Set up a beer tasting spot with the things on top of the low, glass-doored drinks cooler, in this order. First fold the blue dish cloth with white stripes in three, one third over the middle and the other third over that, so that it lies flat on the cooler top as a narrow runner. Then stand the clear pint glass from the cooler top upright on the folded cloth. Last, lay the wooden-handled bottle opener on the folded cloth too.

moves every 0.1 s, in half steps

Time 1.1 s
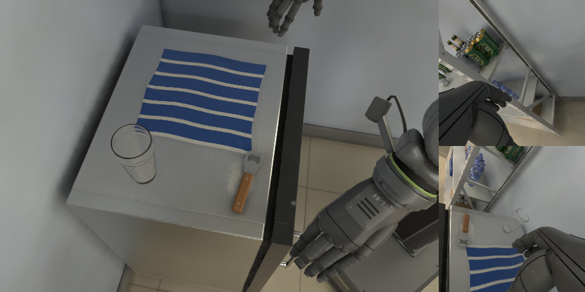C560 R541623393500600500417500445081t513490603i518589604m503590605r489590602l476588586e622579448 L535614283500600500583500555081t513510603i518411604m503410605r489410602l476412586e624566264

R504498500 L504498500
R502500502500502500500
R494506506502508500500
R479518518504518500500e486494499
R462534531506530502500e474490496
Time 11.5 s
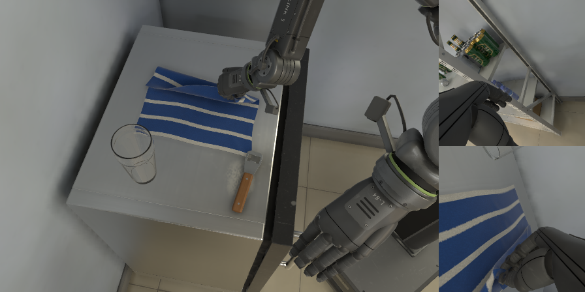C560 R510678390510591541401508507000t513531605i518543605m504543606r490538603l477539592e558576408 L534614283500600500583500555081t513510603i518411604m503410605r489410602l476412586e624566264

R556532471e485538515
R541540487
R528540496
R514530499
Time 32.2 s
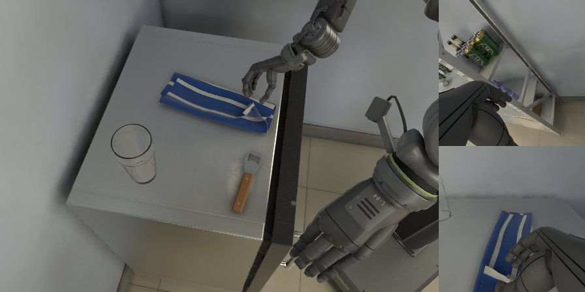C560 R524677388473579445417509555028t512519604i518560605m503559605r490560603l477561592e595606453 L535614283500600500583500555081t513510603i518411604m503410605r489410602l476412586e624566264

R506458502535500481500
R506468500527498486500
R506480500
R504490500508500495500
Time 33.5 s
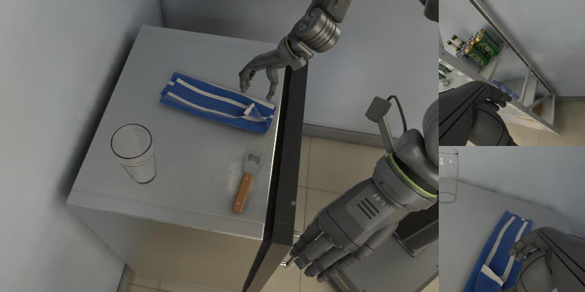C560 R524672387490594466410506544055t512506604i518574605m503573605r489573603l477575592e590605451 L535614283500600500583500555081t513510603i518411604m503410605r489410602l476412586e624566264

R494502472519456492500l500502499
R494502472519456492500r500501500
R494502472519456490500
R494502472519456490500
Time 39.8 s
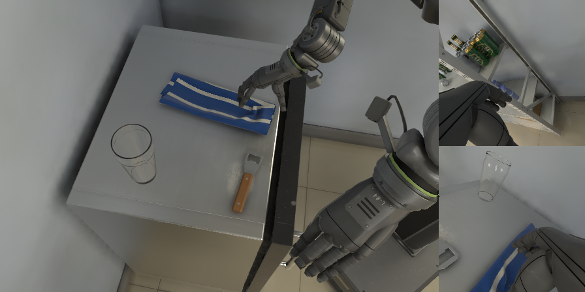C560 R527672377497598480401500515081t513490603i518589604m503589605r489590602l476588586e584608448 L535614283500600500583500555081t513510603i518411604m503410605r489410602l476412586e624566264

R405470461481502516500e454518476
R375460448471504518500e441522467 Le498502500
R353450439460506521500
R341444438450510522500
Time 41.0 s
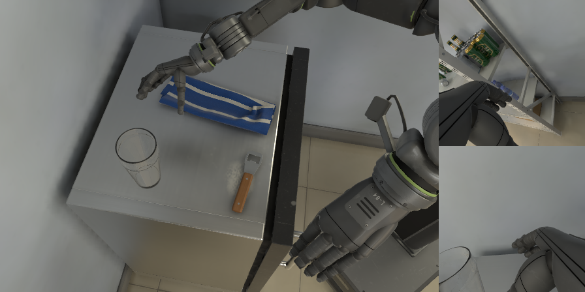C560 R468657369465560428410499543081t513490603i518589604m503589605r489590602l476588586e567631435 L535614283500600500583500555081t513510603i518411604m503410605r489410602l476412586e624566264

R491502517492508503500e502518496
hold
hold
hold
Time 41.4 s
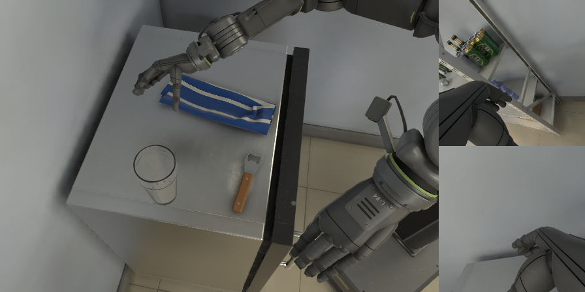C560 R467657372462557427411500546081t513490603i518589604m503589605r489590602l476588586e567633434 L535614283500600500583500555081t513510603i518411604m503410605r489410602l476412586e624566264

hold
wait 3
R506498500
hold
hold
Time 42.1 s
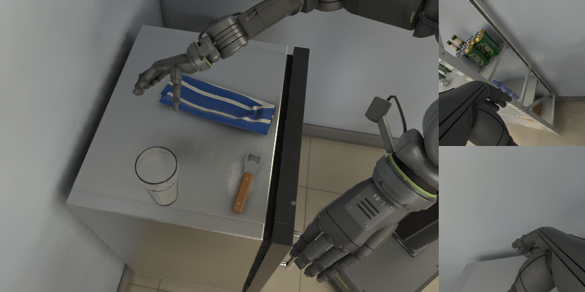C560 R467657372462557427411500547081t513490603i518589604m503589605r489590602l476588586e568633434 L535614283500600500583500555081t513510603i518411604m503410605r489410602l476412586e624566264

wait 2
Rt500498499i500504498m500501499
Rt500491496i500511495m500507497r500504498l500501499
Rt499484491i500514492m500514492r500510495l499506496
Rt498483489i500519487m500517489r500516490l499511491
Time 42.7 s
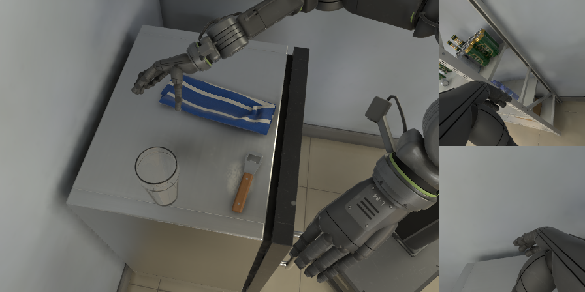C560 R467657372462557427411500546081t513482600i518596601m503595602r489594600l476588586e568633435 L535614283500600500583500555081t513510603i518411604m503410605r489410602l476412586e624566264

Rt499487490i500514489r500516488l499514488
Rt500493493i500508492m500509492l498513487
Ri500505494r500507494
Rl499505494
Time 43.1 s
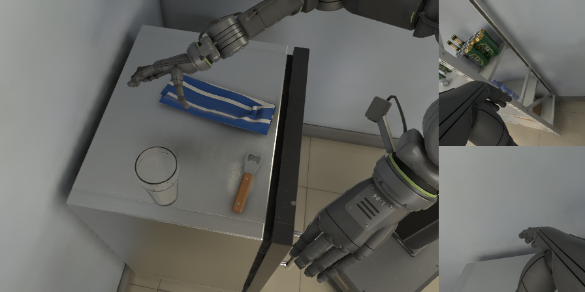C560 R467657372462557427411500546081t512470590i518608593m503609593r489609589l475601575e568633435 L535614283500600500583500555081t513510603i518411604m503410605r489410602l476412586e624566264

Rl499503496
R504498498
R509500489
R518504476498502500500
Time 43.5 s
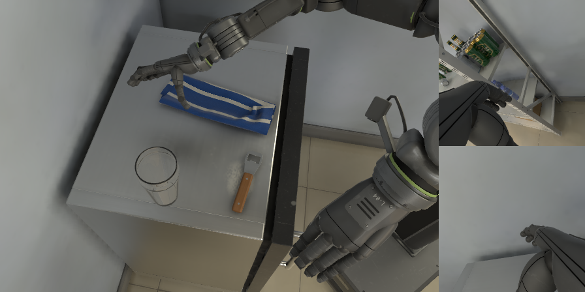C560 R467657371462557427411500547081t513469589i518610590m503610591r489611588l474604571e568633434 L535614283500600500583500555081t513510603i518411604m503410605r489410602l476412586e624566264

R533508457496502502500
R545512438494504502500
R554514425492504505500
R556516421490504505500
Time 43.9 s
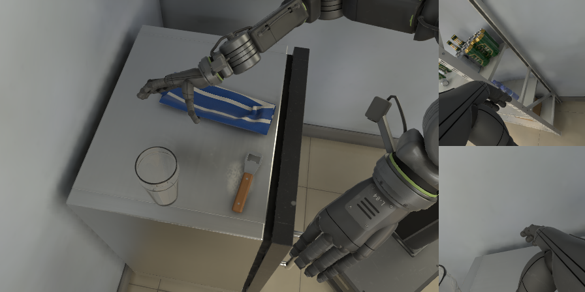C560 R474660362460555427412500548081t513469589i518610590m503610591r489611588l474604571e568638433 L535614283500600500583500555081t513510603i518411604m503410605r489410602l476412586e624566264

R549514434492504505500
R538510449492502505500
R524504468
hold
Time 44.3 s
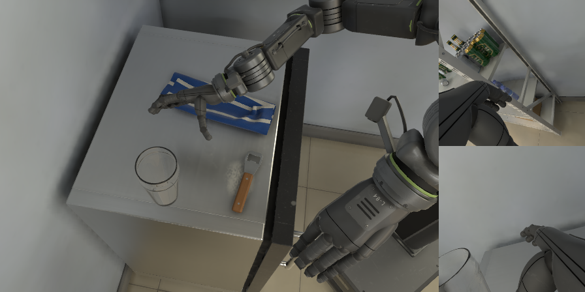C560 R479661354458551425413500549081t513469589i518610590m503610591r489611588l474604571e570646430 L535614283500600500583500555081t513510603i518411604m503410605r489410602l476412586e624566264

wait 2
R504498498
hold
R504500498
R501510490496500502500
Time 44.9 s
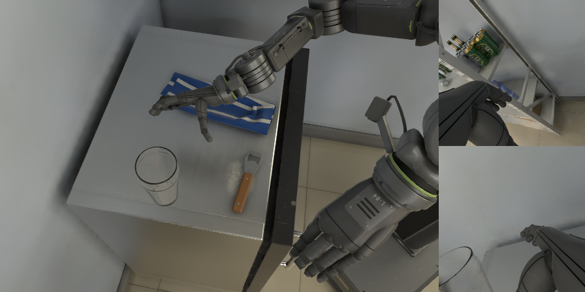C560 R479662354458551425413500549081t513469589i518610590m503610591r489611588l474604571e570647430 L535614283500600500583500555081t513510603i518411604m503410605r489410602l476412586e624566264

R496524480489500507500t500502502i500497502m500498502r500498502l501497503
R487544461481500512500t500507506i500491506m500493506r500492506l502495505e508570453
R480558445475500516500t500511509i500488509m500489509r500488509l502495505e510592427
R472558430477500516500t500507506i500499500m500500499r500495504l500499501e501590412
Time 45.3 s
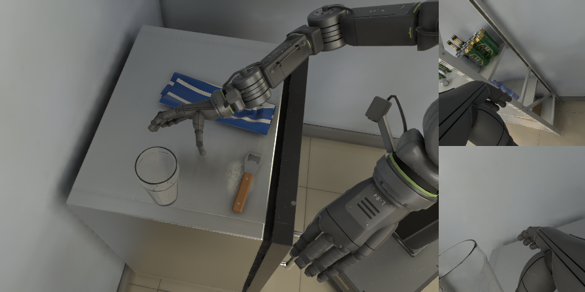C560 R477668348455541420413500549081t512476596i518601596m503603597r489603594l477597578e571656424 L535614283500600500583500555081t513510603i518411604m503410605r489410602l476412586e624566264

R468548422t500506503i500498501m500500499r500497503l500500501
R461534419491500507500t500496497i500498502m500496503r500498502l500498501
R459524419t500499499i500498503m500496504r500496503l500498502
R462516429t500499500i500497502m500496503
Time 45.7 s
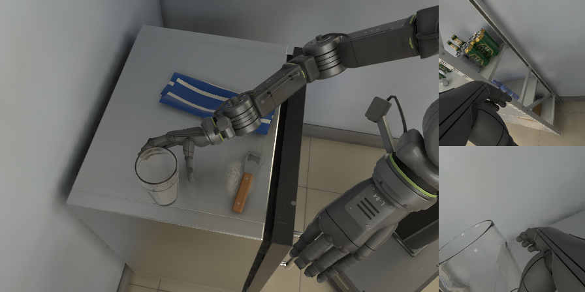C560 R471674335454534418413500549081t513477596i517601598m503601599r489600597l476596579e569665410 L535614283500600500583500555081t513510603i518411604m503410605r489410602l476412586e624566264

R469510442t500502502i500497502m500497502
R481504461t500504502
R492500479t500507503i500494503m500497501
Rt501513505i500491504m500496502r500494503l500495504
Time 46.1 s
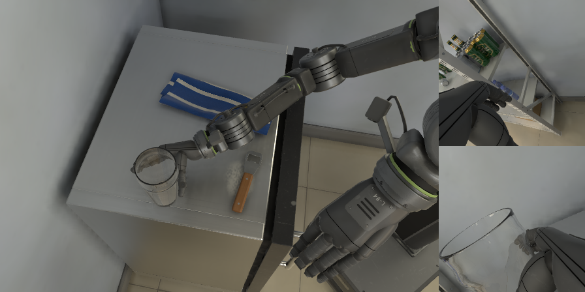C560 R468675329454534418413500549081t513480598i517597599m503598600r489599598l476596580e567667401 L535614283500600500583500555081t513510603i518411604m503410605r489410602l476412586e624566264

Rt500506502i500495502m500498500
Ri500498501m500498501r500494503l500495504
Rt500499500i500500501r500496502l500497502
Rt500501501i500499501m500499501
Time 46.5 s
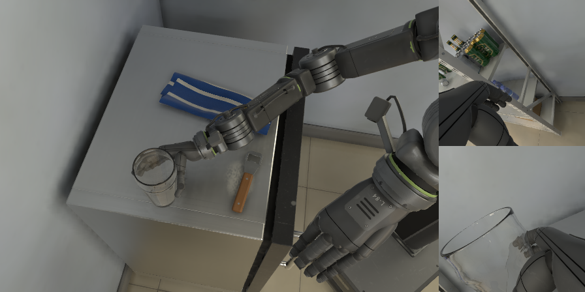C560 R467675329454534418413500549081t513487601i517592602m503596601r489591601l476590585e566667401 L534614283500600500583500555081t513510603i518411604m503410605r489410602l476412586e624566264

Rt500503501i500497501m500498501r500498501l500498501
Rt500506502i500495502m500496502r500497501l500498502
Rt500507502i500495502m500496502
Rt500496499i500503499m500501500l501500500
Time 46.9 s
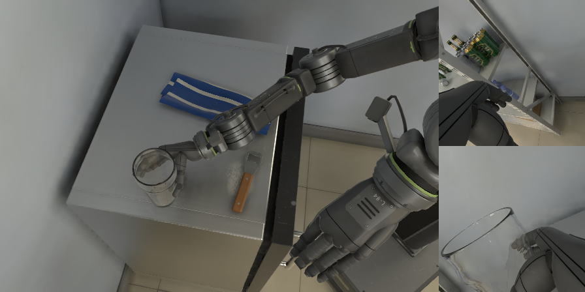C560 R468675329454534418413500549081t512492603i517587604m503592603r489589602l477587587e566667401 L535614283500600500583500555081t513510603i518411604m503410605r489410602l476412586e624566264

Ri500499501m500497502r500493500l500497502
Rt500493498i500494501m500491502r500488500l500494503
Ri500490502r500489500l500490505
Ri500499500m500490501r500489500l500491504
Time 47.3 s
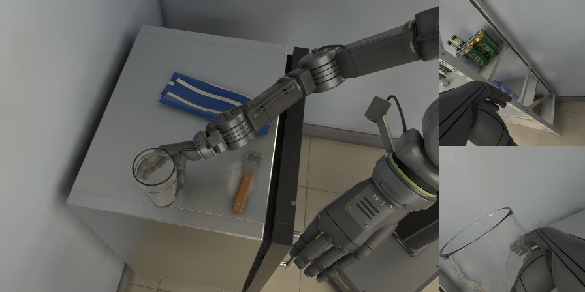C560 R467675329454534418413500549081t512485601i517582605m503584605r489577602l477579590e566667401 L534614283500600500583500555081t513510603i518411604m503410605r489410602l476412586e624566264

Ri500507499m500490501r500495500l500492502
Rm500487501r500501500l500496501
Rt500511503i500490501m500499500r500501500l500502499
Rt500523505i500480503m500499500r500499500
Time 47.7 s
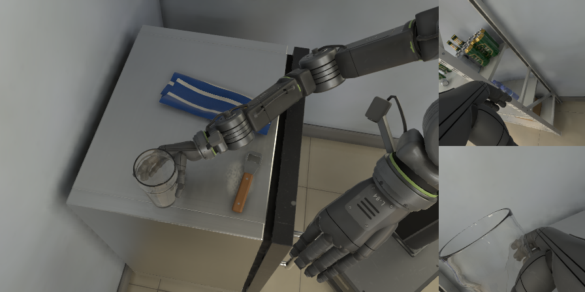C560 R468675329454534418413500549079t512489602i517583605m503577606r489576602l477575591e566667401 L535614283500600500583500555081t513510603i518411604m503410605r489410602l476412586e624566264

Rt501531504i500477502m500497499r500496500
R502498500t501524502m500492499
Rt501530503i500477498m500483497r500495500l500497501
Rl500493501
Rt501530503m501484498r500495500
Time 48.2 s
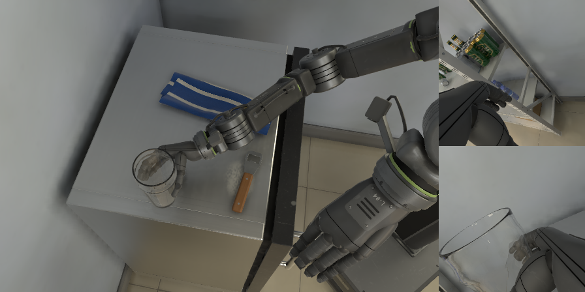C560 R467675329454534418413500549071t512492603i517577605m503576605r489575602l477575591e566667401 L535614283500600500583500555081t513510603i518411604m503410605r489410602l476412586e624566264

Rt501532503i500481499m501486498
hold
Rl500498500
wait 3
Rt499532503i499479499
R502498502
hold
hold
